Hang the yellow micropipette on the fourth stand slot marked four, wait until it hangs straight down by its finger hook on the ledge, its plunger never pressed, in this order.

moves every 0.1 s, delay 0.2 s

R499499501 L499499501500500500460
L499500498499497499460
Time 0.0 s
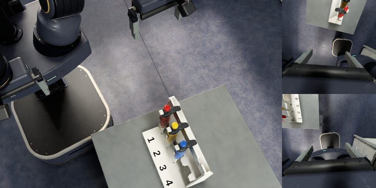C567 R430659311500600500413500451110e353603322 L507654360500600500413500451110e460601422

L500502493499493497460
L500503486498489494460
L501505481498485493460
L501506477497482492460
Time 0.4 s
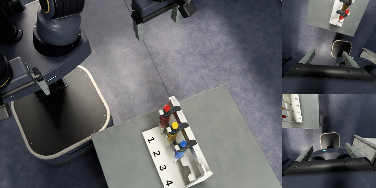C567 R430659311500600500413500451110e353603322 L507655357504600499418503443078e460601422

L502508472497482492466
L502508469497482491500
L502509467496482491500
L502509468496482491500
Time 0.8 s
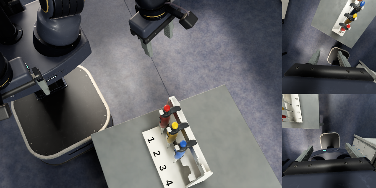C567 R430659311500600500413500451110e353603322 L509658345516599498436509423044e463601416

L501509469497482492500
L501508469497482492500
L502508469496482492500
L502509469496482491500
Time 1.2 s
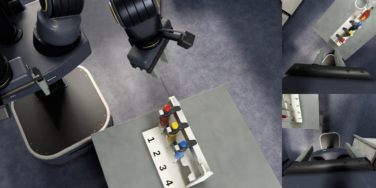C567 R430659311500600500413500451110e353603322 L510662332529596500460512409036e468602406

L502509469497482491500
L501509469497482491500
L501508471497482492500
L501507473496482492500
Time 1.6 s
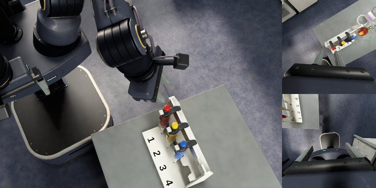C567 R430659311500600500413500451110e353603322 L511666318540592505487511401036e470604392

L502507475497482491500
L501506478497482491500
L501505481497482492500
L501503485497484492500
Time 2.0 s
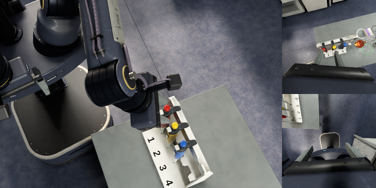C567 R430659311500600500413500451110e353603322 L512670307548587513514507401036e470608376

R499500501 L500503489497487493500
L500502492498491495500
L500501495499494497500
L499500497499497499500
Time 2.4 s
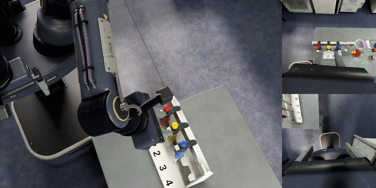C567 R430659311500600500413500451110e353603322 L513671302553582520534501406036e467612367

hold
hold
hold
hold
hold
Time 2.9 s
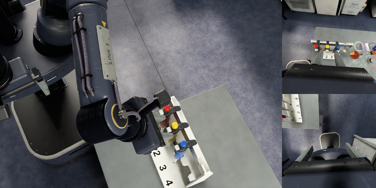C567 R430659311500600500413500451110e353603322 L513671301553582521536500407036e467612365

hold
L499499502
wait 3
L503506505500499500500
L507513509
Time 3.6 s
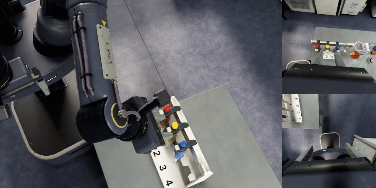C567 R430659311500600500413500451110e353603322 L513671301553582521536500407036e467612366

L509522510
L509527508
L509530506
L509531505
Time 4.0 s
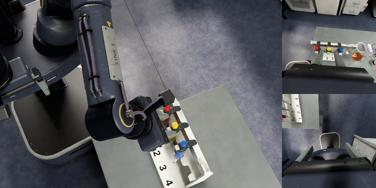C567 R430659311500600500413500451110e353603322 L516680304553582521537500407036e469613366

L507526504
L506522504
L504515503
L503510503
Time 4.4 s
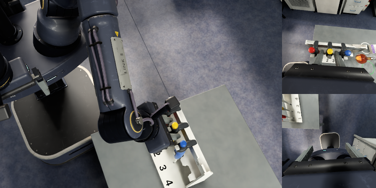C567 R430659311500600500413500451110e353603322 L520691306553582521537500407036e471615365

L501504502
L500501501
hold
L499499500500500500479
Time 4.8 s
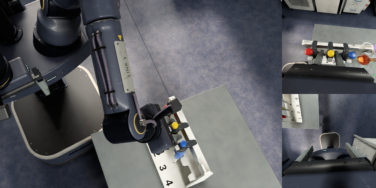C567 R430659311500600500413500451110e353603322 L521694306553582521537500407036e472615364

hold
L499499501
hold
hold
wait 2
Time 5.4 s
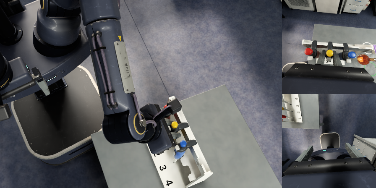C567 R430659311500600500413500451110e353603322 L521694306553582521537500407023e472615364

hold
L499494501500499499490
L499489501
L498485500500500500500
L496485499e501499503
L496487499
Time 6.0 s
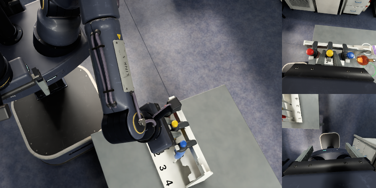C567 R430659311500600500413500451110e353603322 L520691306553582522538500407023e471615365

L497492500
L498496500
L498498500
hold
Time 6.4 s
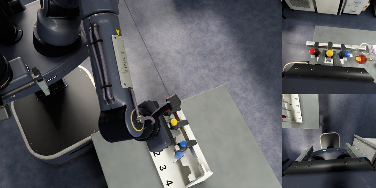C567 R430659311500600500413500451110e353603322 L519687306553582522538500407023e471614366

L499499501
L499498501
L494494498
L487488495
L481482489
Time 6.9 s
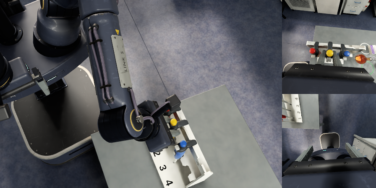C567 R430659311500600500413500451110e353603322 L519687305553582522538500407023e471614366

L481478483
L487481474
L497487467
L507495464
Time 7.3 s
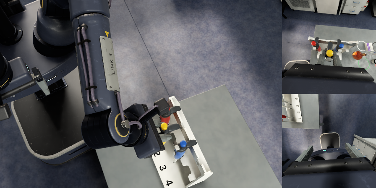C567 R430659311500600500413500451110e353603322 L512679298553582522538500407023e468615361

L515500466500500499500
L522507472
L526512480
L527515492
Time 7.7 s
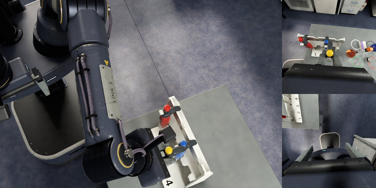C567 R430659311500600500413500451110e353603322 L517679283553582522538501408023e467628347

L525516501
L520515506
R499499501 L513514506
L507510504
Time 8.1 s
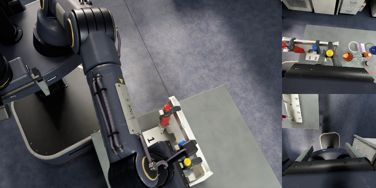C567 R430659311500600500413500451110e353603322 L528686282553582522538500407023e472634343

L503507503
L501504502
hold
L499499501
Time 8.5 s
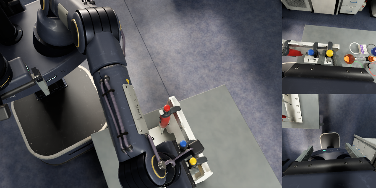C567 R430659311500600500413500451110e353603322 L530690283553582522538500407023e473635344

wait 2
L499500501
L499502501
L499504501
L499505501
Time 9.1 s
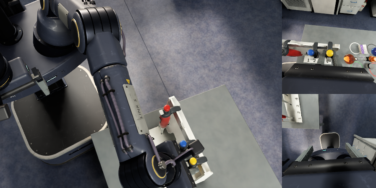C567 R430659311500600500413500451110e353603322 L530690283553582522538500407023e473635344

L499505501
L499505501
L499504501
L499505501
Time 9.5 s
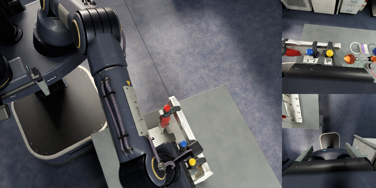C567 R430659311500600500413500451110e353603322 L530693283553582522538500407023e473635344

L500503501
L500501501
hold
hold
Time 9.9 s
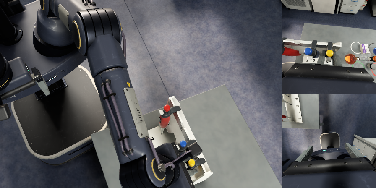C567 R430659311500600500413500451110e353603322 L530694283553582522538500407023e473636344

L500500501500500500514
L499498501500500500512
L497492500
L494483499
L490472498
L487465498
L481459498
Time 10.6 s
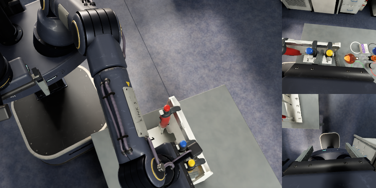C567 R430659311500600500413500451110e353603322 L529690282553582522538500407035e472634344

L475457501e489490503
L468463510
L468474518
L474483518
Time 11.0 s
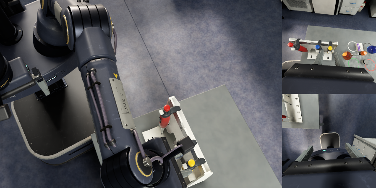C567 R430659311500600500413500451110e353603322 L520673282553582522538500407035e467628346

L482489514500500500500
L491495507
hold
hold
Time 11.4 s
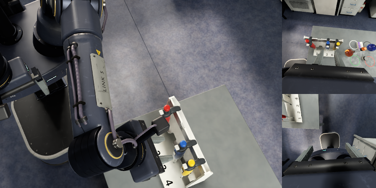C567 R430659311500600500413500451110e353603322 L511667288554582521537500407035e464620353

hold
hold
hold
hold
